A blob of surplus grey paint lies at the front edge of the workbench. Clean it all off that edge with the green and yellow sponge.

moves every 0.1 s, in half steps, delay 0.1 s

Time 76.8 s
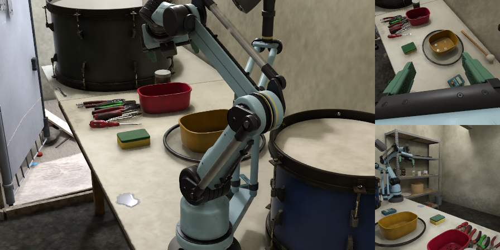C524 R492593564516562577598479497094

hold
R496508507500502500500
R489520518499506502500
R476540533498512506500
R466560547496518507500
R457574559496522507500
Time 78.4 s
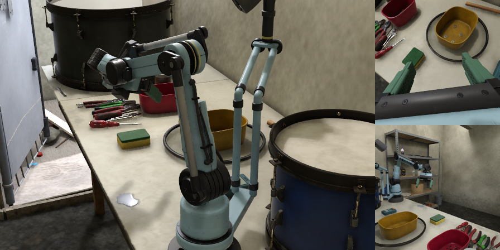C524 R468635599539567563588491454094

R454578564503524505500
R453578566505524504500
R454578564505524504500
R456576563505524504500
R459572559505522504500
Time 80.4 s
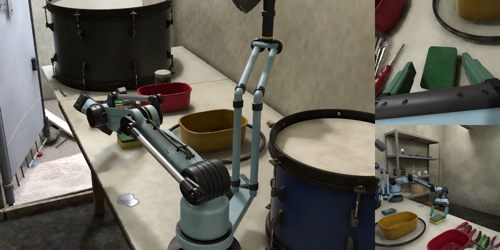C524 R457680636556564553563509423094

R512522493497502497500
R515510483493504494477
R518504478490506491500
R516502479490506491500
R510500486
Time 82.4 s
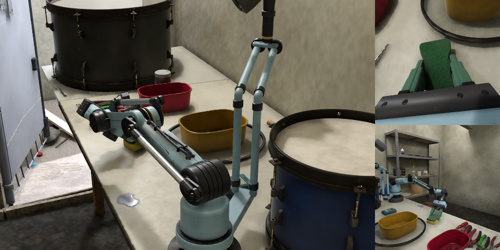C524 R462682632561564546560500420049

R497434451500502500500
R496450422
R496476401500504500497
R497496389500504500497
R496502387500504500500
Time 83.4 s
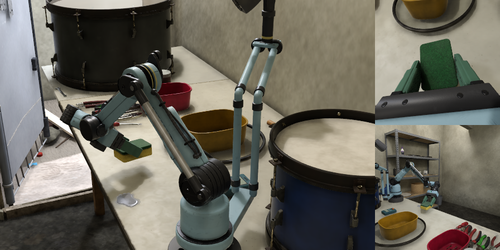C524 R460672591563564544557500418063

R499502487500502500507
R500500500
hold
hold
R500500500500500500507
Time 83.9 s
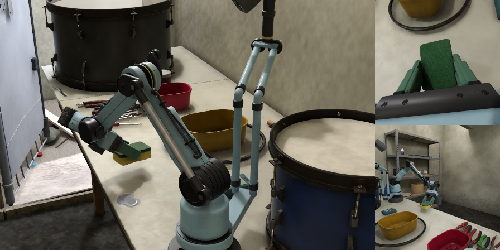C524 R459672588563564543556500417060

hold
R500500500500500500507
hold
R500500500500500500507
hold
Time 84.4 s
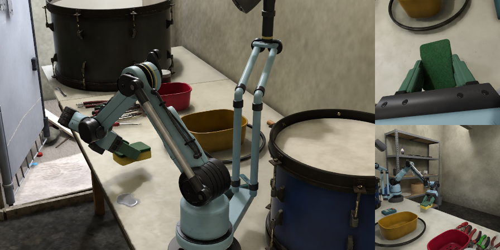C524 R459672588563564543556500417054

R500500500500500500507
R500502494500500500506
R498502477500500500506
R494506453500500500506
R491508425500500500506
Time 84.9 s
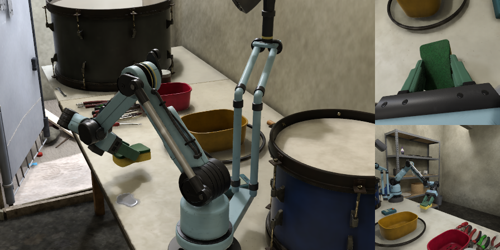C524 R459673586563564543556500417049

R490512406500500500506
R491514396500500500506
R492514394
R492516394498500499506
R490524406
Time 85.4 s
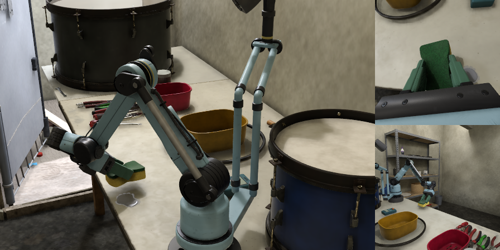C524 R457676563563564544557501418043

R492538429498502499506
R495546457
R498546479498502499506
R500534494
R499520498500500500506
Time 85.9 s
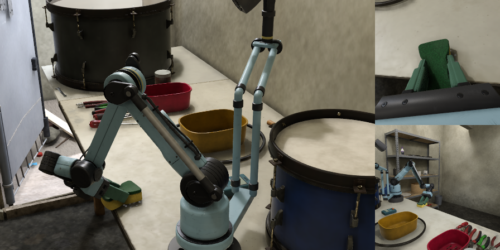C524 R456684550564564543556500417040

R500512500
hold
hold
hold
R503506497
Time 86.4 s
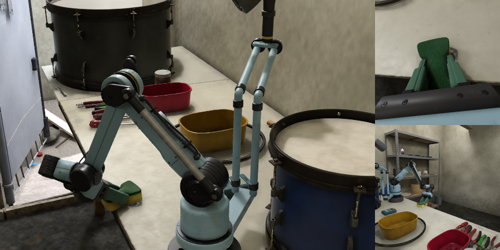C524 R455685550564563544556501417039

R504504493
hold
R503506497496500501500
R501506502
R498506506
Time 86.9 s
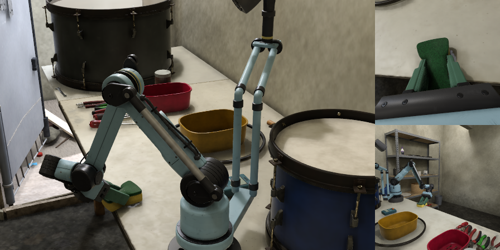C524 R456685549564563544556501417038

R495506511
R492506514
R490504514
R491504512
hold
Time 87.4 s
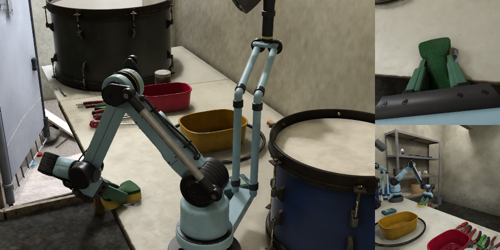C524 R455685551564564543556500417038

R501506504
R509504496
R515504490
R521504483500500500500
R526504480501500498500
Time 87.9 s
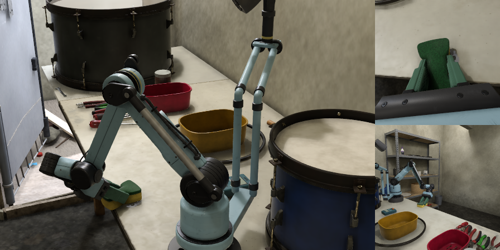C524 R456685550563564544556501417038

R526504482
R524506488499500498500
R517506498
R510506509499502498500
R502504523499502498500
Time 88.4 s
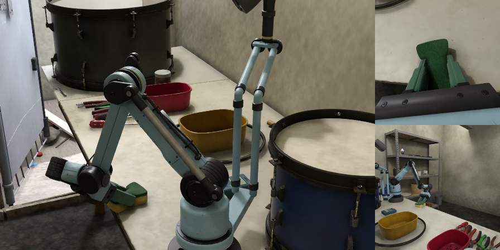C524 R460685548564562545557501418038

R495504534
R489504541501500498500
R485506541
R484506535502498499500
R489504526
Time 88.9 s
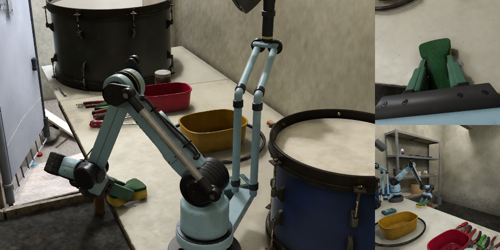C524 R458685555566561544556500417038

R497504512502498499500
R506504500
R516504486
R525504476500500500500
R531504469
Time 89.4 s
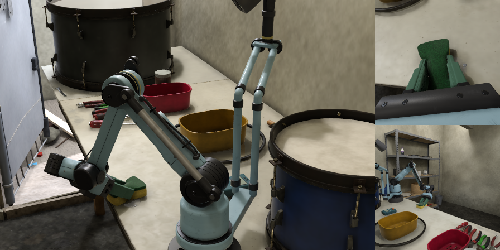C524 R459685556566560546557500418038

R533504470499502498500
R531504477
R525506486
R516506500
R507504512
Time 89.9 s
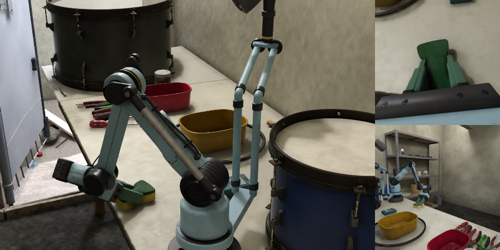C524 R465685550567559546557501417038

R499504527498500499506
R492504537
R486506544
R482504543
R484504535
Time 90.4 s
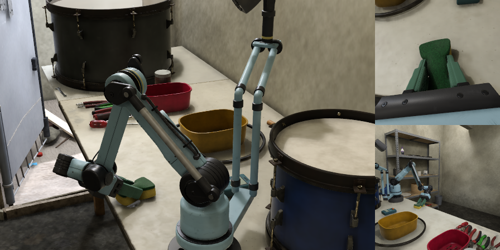C524 R464685557567559545556500417037

R489504526
R497506512
R505504497
R516504486
R525504476
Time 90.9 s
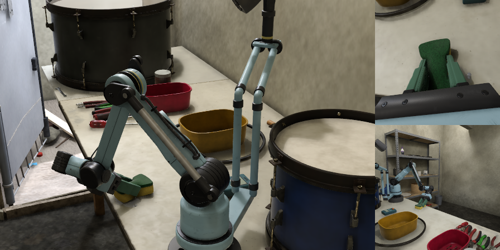C524 R463685560567558546556500417037

R531504471
R533504470
R529504477
R525504486
R516506500
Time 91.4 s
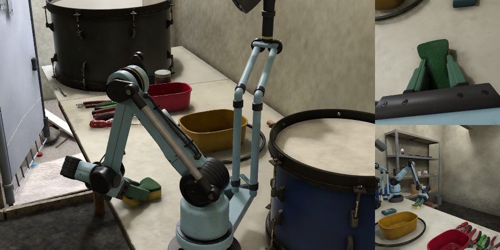C524 R469685554566558547557501418038

R508506515
R498504529
R490504537
R485504541
R482506543
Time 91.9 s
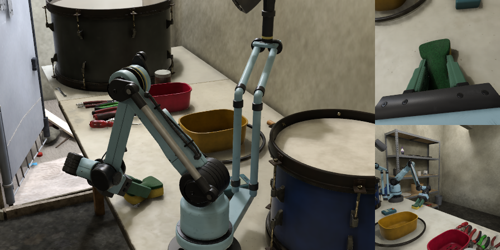C524 R469685558567559545556500417037

R484506535
R486502527
R486486519
R483470518
R465452528497500503500
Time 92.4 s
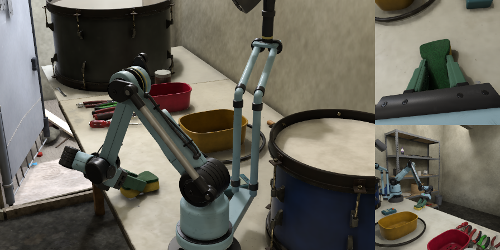C524 R466684564567559545556500417037

R445442541496500505500
R425452554496500507500
R420470557496498505500
R431484549496498505500
R451490536
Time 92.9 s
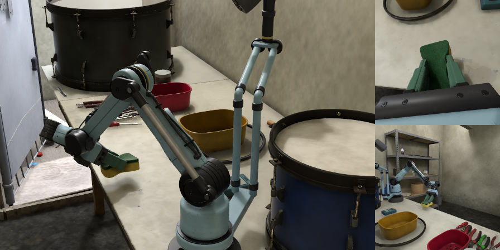C524 R451673575565563543556499417037

R474496520
hold
hold
R500500500
hold
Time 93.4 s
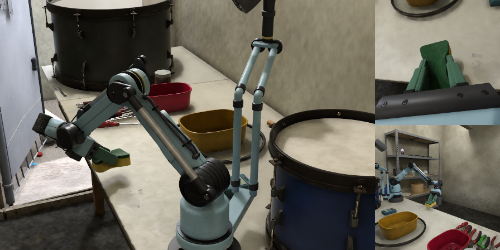C524 R446672579563564543557500418037

hold
hold
hold
R512502487500502500510
R526504472500502500508
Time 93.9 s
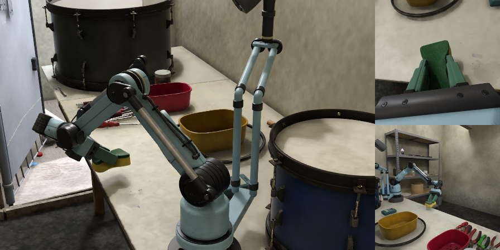C524 R446672579563564543557500418037

R547508451501504498500
R561510436502504499500
R572512424503506497500
R575512421501506496500
R576512419501506496500
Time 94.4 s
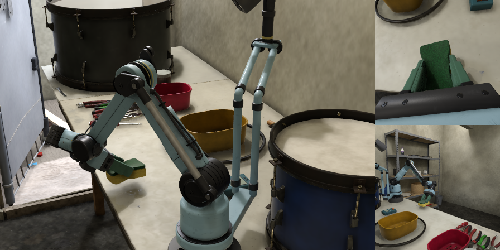C524 R459675565566562542554500416046

R574514421501506496500
R562528432501506496500
R547542451
R524548473
R509544488500502500500
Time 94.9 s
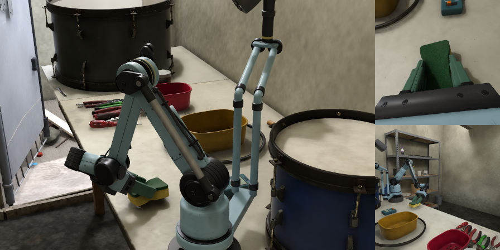C524 R473680550568560541551500414046

R500528500500500500500
R497514503
hold
R501506498498502501500
R504506495498504501500
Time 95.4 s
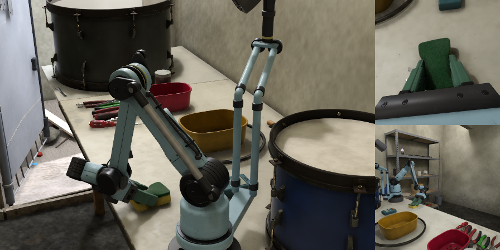C524 R474685549569560541551500414047

R504506495
R502506499
R499506502498498499500
R496506505498496499500
R496506505
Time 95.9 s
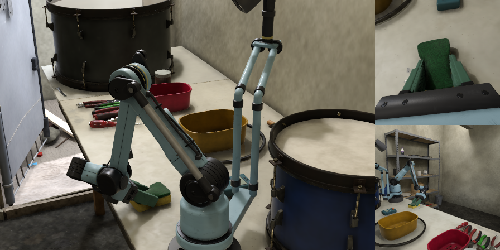C524 R474685548569559541550500414047

hold
R501504498498502501500
R504504495498504501500
R504506495
R501506498
